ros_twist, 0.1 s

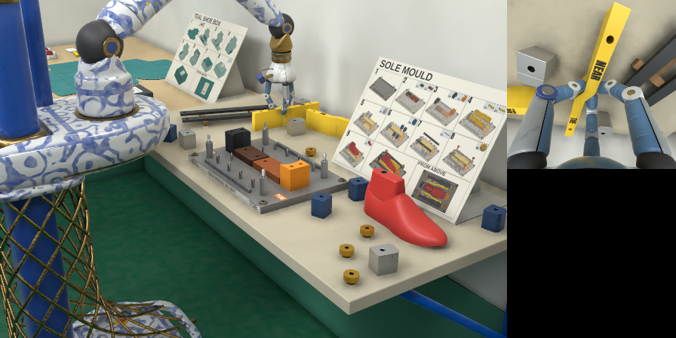R 618 46 873, 1 1 -100, 26 96 1, 12, tips 0 -17 146, 11 8 145, -10 7 144. Base. Camera -428 -1516 1487, 47 79 -40, 85 -52 -1

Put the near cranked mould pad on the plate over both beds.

twist: {linear: {x: 0.002, y: 0.001, z: 0.052}, angular: {x: 0.00, y: 0.00, z: 0.00}}
gripper: {position: 0.000}
thumb: {thumb_x: 0.000, thumb_y: 0.000, thumb_z: 0.000}
index: {index_x: 0.000, index_y: 0.000, index_z: 0.000}
middle: {middle_x: 0.000, middle_y: 0.000, middle_z: 0.000}
cmd_vel: {linear: {x: 0.000, y: 0.000}, angular: {z: 0.00}}
